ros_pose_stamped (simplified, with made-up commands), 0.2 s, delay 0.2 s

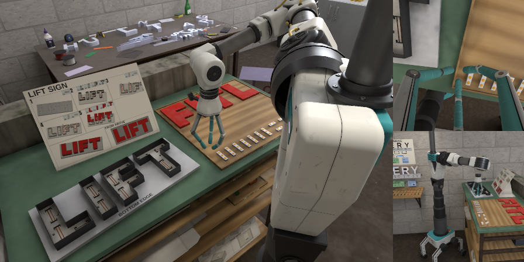R 268 -358 932, 0 0 -100, -83 -56 0, 22, tips 0 -17 200, 15 9 199, -16 9 199. Base. Camera 98 352 1549, 23 -76 -60, -96 -27 -3
pose: {position: {x: 0.2677, y: -0.3575, z: 0.9318}, orientation: {x: -0.884, y: 0.467, z: 0.001, w: 0.001}}
gripper: {position: 0.0222}
thumb: {thumb_x: 0.0000, thumb_y: -0.0173, thumb_z: 0.2000}
index: {index_x: 0.0151, index_y: 0.0085, index_z: 0.1993}
middle: {middle_x: -0.0155, middle_y: 0.0087, middle_z: 0.1993}
base: {forward: 0.0000, left: 0.0000, turn_left: 0.000}

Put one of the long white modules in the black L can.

pose: {position: {x: 0.2236, y: -0.3748, z: 0.9137}, orientation: {x: -0.943, y: 0.332, z: 0.000, w: 0.001}}
gripper: {position: 0.0216}
index: {index_x: 0.0150, index_y: 0.0084, index_z: 0.1993}
middle: {middle_x: -0.0155, middle_y: 0.0086, middle_z: 0.1994}
base: {forward: 0.0001, left: 0.0000, turn_left: 0.000}
